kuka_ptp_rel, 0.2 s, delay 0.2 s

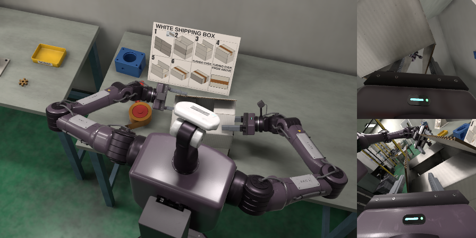R joints 65 53 -85 94 -32 55 71, 442 -40 223, -25 95 -18, 87 14 -48, 63. L joints 33 75 -57 105 -15 44 21, 475 163 226, 25 -95 -17, 85 13 52, 63. Torso joints 820. Base. Camera -483 -155 1639, 52 18 -84, 36 -93 3

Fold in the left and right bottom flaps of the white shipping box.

R: PTP_REL {A1 -0.48, A2 1.32, A3 0.57, A4 2.03, A5 0.40, A6 -0.83, A7 0.32}
R: GRIP(93.7)
L: PTP_REL {A1 1.82, A2 -0.34, A3 -1.07, A4 -0.63, A5 -0.09, A6 -0.05, A7 0.39}
L: GRIP(93.9)
